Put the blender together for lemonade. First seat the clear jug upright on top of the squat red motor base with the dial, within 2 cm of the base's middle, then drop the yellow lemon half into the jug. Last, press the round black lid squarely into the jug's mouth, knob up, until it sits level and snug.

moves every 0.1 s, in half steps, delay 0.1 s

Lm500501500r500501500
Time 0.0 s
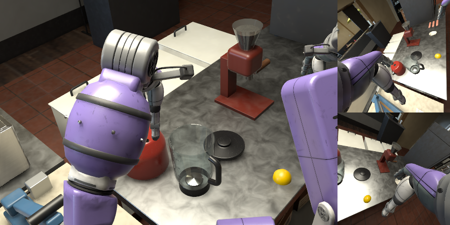C539 R579642445500600500499500600096t515488623i521606624m504606625r487607622e641633405 L483618396500600500502500400096t515512623i521394624m504394625r487393622e460623325

L503508507503500499500t500494501i500506501m500506500r500506500
L506520516504502500500t500489501i500511501m500512500r500512500
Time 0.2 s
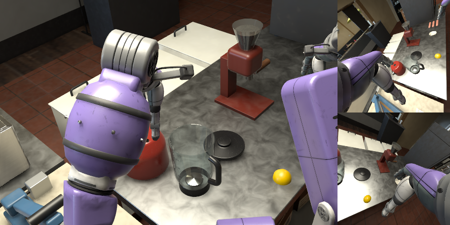C539 R579642445500600500499500600096t515488623i521606624m504606625r487607622e641633405 L483618397500600500502500400096t515510624i521396625m504396625r488395622e459623325

L508538532508506498500t500488501i500512501m500512500r500512500
L513556546513508499500t500487500i500512500m500512500r500512500
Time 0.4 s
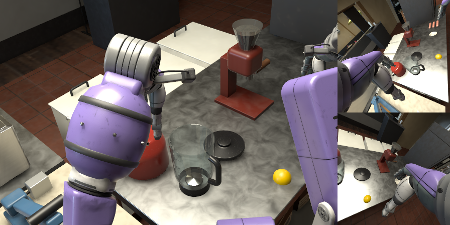C539 R579642445500600500499500600096t515488623i521606624m504606625r487607622e641633405 L484621398500600502501502400085t515503624i521404626m504403625r488403622e459624326

L515570557516508498500t500488500i500511500m500512500r500512500
L518578564518510498500t500488500i500511500m500512500r500512500
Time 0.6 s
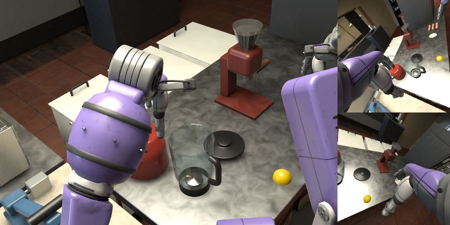C539 R579642445500600500499500600096t515488623i521606624m504606625r487607622e641633405 L485627404500600507498507400070t515496624i521411626m504410625r488410622e456628327

L520580565519512496500t500488500i500511500m500512500r500512500
L520580565519512496500t500489500i500512500m500512500r500512500
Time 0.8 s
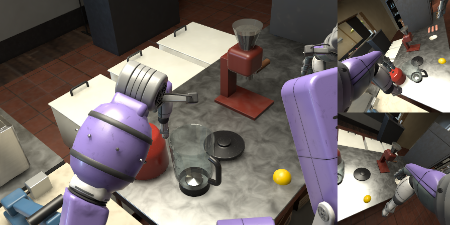C539 R579642445500600500499500600096t515488623i521606624m504606625r487607622e641633405 L487637413502599515493515401051t515487624i521420626m504420625r488420622e450636331

L519580567518510498500t500490500i500510500m500510500r500507500
L519580567518510498500t500498500m500505500r500505500
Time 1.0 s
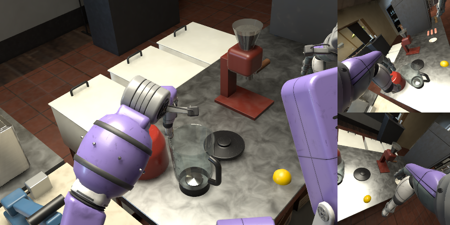C539 R579642445500600500499500600096t515488623i521606624m504606625r487607622e641633405 L489643418504598519490520402040t515481624i521426626m504426625r488425622e448640333

L518582564518510498500t500497500m500503500r500503500
L517586561521512497500t500499500i500503500
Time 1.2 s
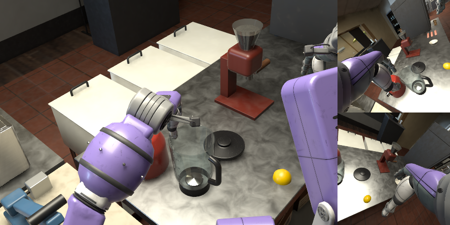C539 R579642445500600500499500600096t515488623i521606624m504606625r487607622e641633405 L492654427505596527486527405034t515479625i521430626m504429625r488428622e444649338

L515588557521512497500t500492498i500505498m500503499
L514592552518512498500t500498500i500501500m500501500
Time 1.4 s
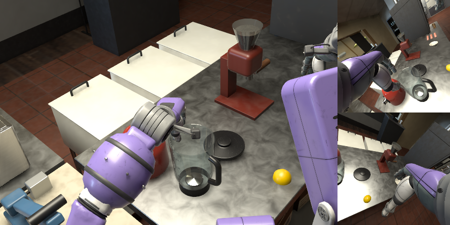C539 R579642445500600500499500600096t515488623i521606624m504606625r487607622e641633405 L493661431507594532483533407032t515478624i521431626m504430625r488429622e443654340

L512590544518510498500i500498500m500499500e500652552
L512590534516508498500e514664545
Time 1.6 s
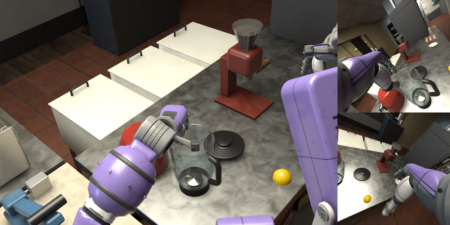C539 R579642445500600500499500600096t515488623i521606624m504606625r487607622e641633405 L494670437510592537480539410028t515475624i521432625m504431625r488429622e441666345

L505576522513506499500m500499500e522632521
L502552511510504499500
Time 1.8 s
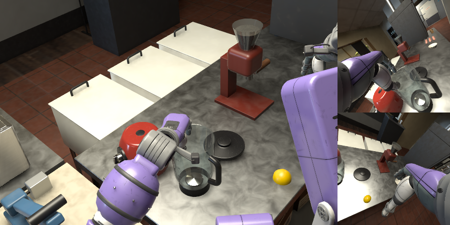C539 R579642446500600500499500600096t515488623i521606624m504606625r487607622e641633405 L496680441512589543477545413031t515476624i521430625m504430625r488429622e444689351

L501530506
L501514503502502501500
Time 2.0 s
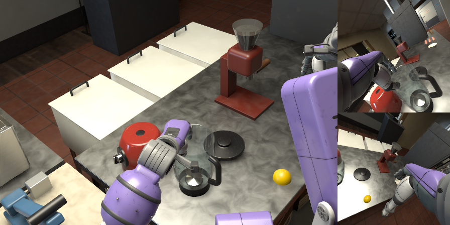C539 R579642445500600500499500600096t515488623i521606624m504606625r487607622e641633405 L496684441513588545477547415031t515476624i521430625m504430625r488429622e445695350

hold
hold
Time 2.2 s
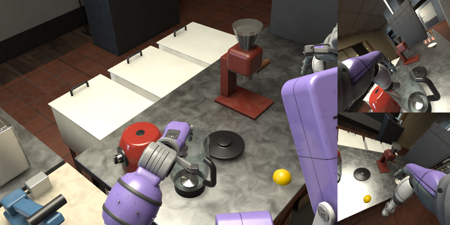C539 R579642445500600500499500600096t515488623i521606624m504606625r487607622e641633405 L496684442513588545476547415031t515476624i521430625m504430625r488429622e445695350

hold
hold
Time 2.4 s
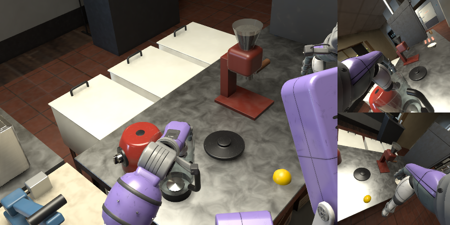C539 R579642445500600500499500600096t515488623i521606624m504606625r487607622e641633405 L496684442512588545476547415031t515476624i521430625m504430625r488429622e445695350

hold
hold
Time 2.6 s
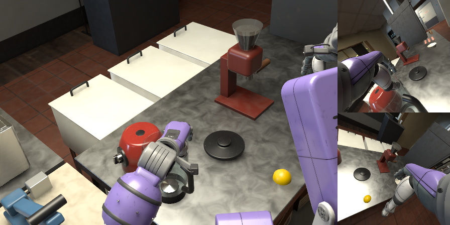C539 R579642445500600500499500600096t515488623i521606624m504606625r487607622e641633405 L496684441512588545476547415031t515476624i521430625m504430625r488429622e445695350

L486500496500496500500
L470500490500490500500
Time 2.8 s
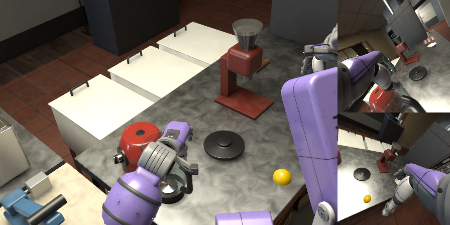C539 R579642445500600500499500600096t515488623i521606624m504606625r487607622e641633405 L495684441512588545476547415031t515476624i521430625m504430625r488429622e446696350

L452502483500486500500
L441502481500482500500
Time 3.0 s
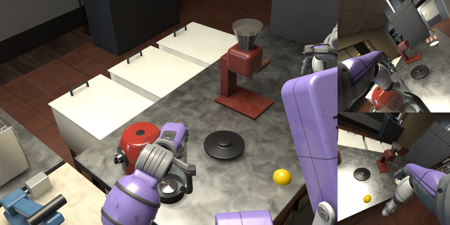C539 R579642445500600500499500600096t515488623i521606624m504606625r487607622e641633405 L492684440511588546479547414031t515476624i521430625m504430625r488429622e446697349

L449502483500484500500
L465500487500490500500
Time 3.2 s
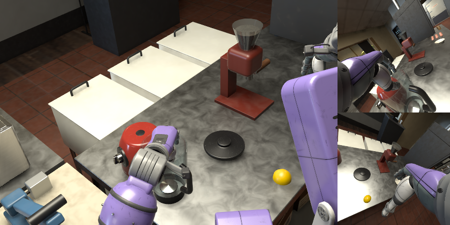C539 R579642445500600500499500600096t515488623i521606624m504606625r487607622e641633405 L485685438508588546485547413031t515476624i521430625m504430625r488429622e448701347

L481500492500494500500
L491500499
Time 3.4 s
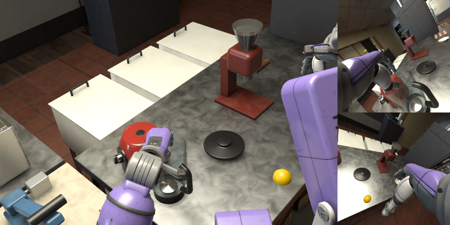C539 R579642445500600500499500600096t515488623i521606624m504606625r487607622e641633405 L482685437507588547488547413031t515476624i521430625m504430625r488429622e448704346

hold
hold
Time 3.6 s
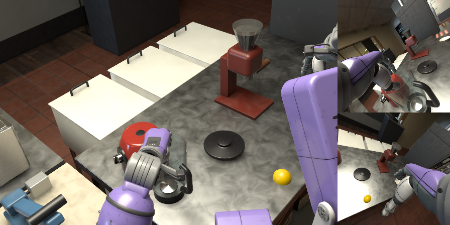C539 R579642445500600500499500600096t515488623i521606624m504606625r487607622e641633405 L482685437507588547488547413031t515476624i521430625m504430625r488429622e449704345

hold
L487498494
L474502488
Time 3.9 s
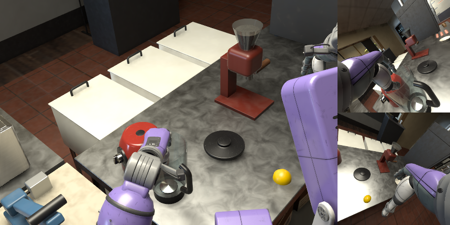C539 R579642445500600500499500600096t515488623i521606624m504606625r487607622e641633405 L482685437506588547488547413031t515476624i521430625m504430625r488429622e449705345

L474520488
L483540494
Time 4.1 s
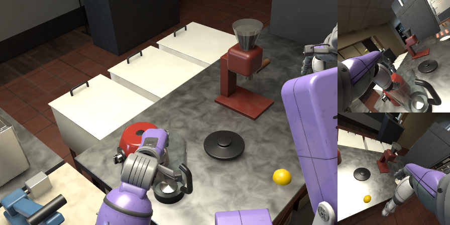C539 R579642445500600500499500600096t515488623i521606624m504606625r487607622e641633405 L479685436506588547488547413031t515476624i521430625m504430625r488429622e449706344

L492554497
L498558499
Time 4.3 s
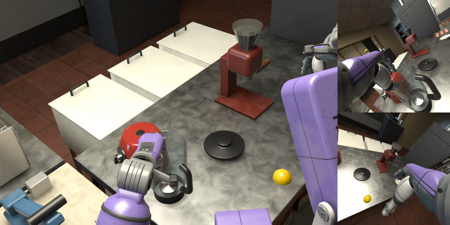C539 R579642445500600500499500600096t515488623i521606624m504606625r487607622e641633405 L477688435507588547488547413031t515476624i521430625m504430625r488429622e452710343

L500554500
L500546500
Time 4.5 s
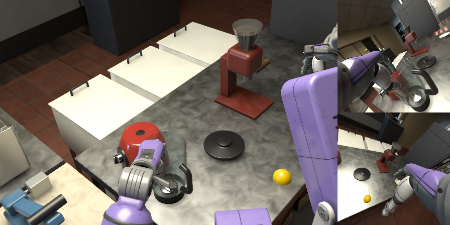C539 R579642445500600500499500600096t515488623i521606624m504606625r487607622e641633405 L477694435506588547488547413031t515476624i521430625m504430625r488429622e454715340

L500526500
hold
